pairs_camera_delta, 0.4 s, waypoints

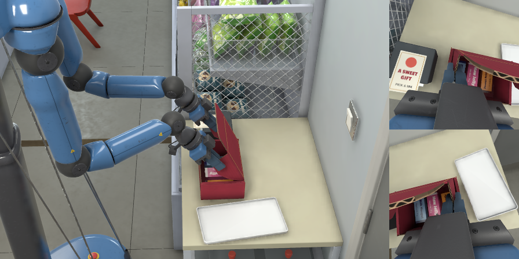R 81 112 1826, 65 58 49, -2 65 -76, 7. L 75 -11 1971, 65 56 51, 7 63 -78, 7. Base. Camera 1407, -1 -77 -64

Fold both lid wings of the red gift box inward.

R: position x=-20 y=+24 z=+19 rotation rx=+0.1 ry=+12.1 rz=-15.8 grip=+15 | L: position x=-21 y=+24 z=+22 rotation rx=+1.2 ry=+13.3 rz=-15.2 grip=-1 | base forward=+0 left=+0 turn_left=+0.0
